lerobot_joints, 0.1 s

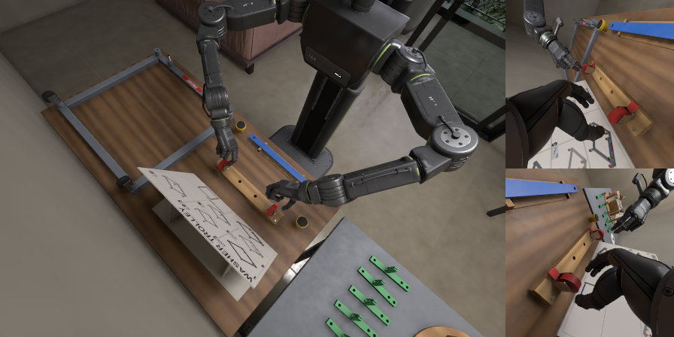R joints 84 34 -98 89 90 -35 -46, 591 -43 904, 42 0 -91, 1 100 0, 43, tips 13 12 104, 20 67 105, 5 67 105, -8 33 55, -18 33 50. L joints 102 51 -119 89 131 -34 -86, 588 200 933, 42 0 -91, 1 100 0, 43, tips 13 -12 104, 20 -67 105, 5 -67 105, -8 -34 55, -18 -33 51. Torso joints 707. Base. Camera 876 282 1671, -38 -26 -89, -69 72 8
{"right_j1.pos": 83.7, "right_j2.pos": 34.0, "right_j3.pos": -98.0, "right_j4.pos": 88.7, "right_j5.pos": 90.3, "right_j6.pos": -34.9, "right_j7.pos": -45.6, "right_grip.pos": 53, "right_thumb_x.pos": 12.5, "right_thumb_y.pos": 11.7, "right_thumb_z.pos": 104.3, "right_index_x.pos": 19.9, "right_index_y.pos": 67.1, "right_index_z.pos": 105.1, "right_middle_x.pos": 5.3, "right_middle_y.pos": 66.9, "right_middle_z.pos": 105.0, "right_ring_x.pos": -8.0, "right_ring_y.pos": 33.4, "right_ring_z.pos": 55.0, "right_little_x.pos": -18.1, "right_little_y.pos": 32.5, "right_little_z.pos": 50.0, "left_j1.pos": 101.7, "left_j2.pos": 51.0, "left_j3.pos": -119.4, "left_j4.pos": 89.4, "left_j5.pos": 131.2, "left_j6.pos": -34.0, "left_j7.pos": -85.6, "left_grip.pos": 53, "left_thumb_x.pos": 12.7, "left_thumb_y.pos": -11.7, "left_thumb_z.pos": 104.2, "left_index_x.pos": 19.8, "left_index_y.pos": -66.8, "left_index_z.pos": 105.3, "left_middle_x.pos": 5.2, "left_middle_y.pos": -67.4, "left_middle_z.pos": 104.8, "left_ring_x.pos": -8.4, "left_ring_y.pos": -33.6, "left_ring_z.pos": 55.3, "left_little_x.pos": -18.1, "left_little_y.pos": -32.7, "left_little_z.pos": 50.6, "t1.pos": 706.7, "forward.pos": 0.0, "left.pos": 0.0, "turn_left.pos": 0.0}

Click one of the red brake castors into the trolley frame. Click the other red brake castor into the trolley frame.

{"right_j1.pos": 83.7, "right_j2.pos": 34.1, "right_j3.pos": -98.0, "right_j4.pos": 88.8, "right_j5.pos": 90.3, "right_j6.pos": -34.9, "right_j7.pos": -45.6, "right_grip.pos": 53, "right_thumb_x.pos": 11.9, "right_thumb_y.pos": 11.8, "right_thumb_z.pos": 104.5, "right_index_x.pos": 19.9, "right_index_y.pos": 67.5, "right_index_z.pos": 105.1, "right_middle_x.pos": 5.5, "right_middle_y.pos": 66.1, "right_middle_z.pos": 104.9, "right_ring_x.pos": -8.0, "right_ring_y.pos": 33.4, "right_ring_z.pos": 55.0, "right_little_x.pos": -17.2, "right_little_y.pos": 32.7, "right_little_z.pos": 49.7, "left_j1.pos": 97.3, "left_j2.pos": 49.6, "left_j3.pos": -118.3, "left_j4.pos": 87.4, "left_j5.pos": 130.9, "left_j6.pos": -31.5, "left_j7.pos": -87.8, "left_grip.pos": 53, "left_thumb_x.pos": 12.8, "left_thumb_y.pos": -11.5, "left_thumb_z.pos": 104.2, "left_index_x.pos": 19.8, "left_index_y.pos": -67.0, "left_index_z.pos": 105.3, "left_middle_x.pos": 5.2, "left_middle_y.pos": -67.5, "left_middle_z.pos": 104.8, "left_ring_x.pos": -8.5, "left_ring_y.pos": -33.6, "left_ring_z.pos": 55.1, "left_little_x.pos": -17.9, "left_little_y.pos": -32.7, "left_little_z.pos": 50.7, "t1.pos": 706.8, "forward.pos": -0.2, "left.pos": 0.2, "turn_left.pos": 0.0}
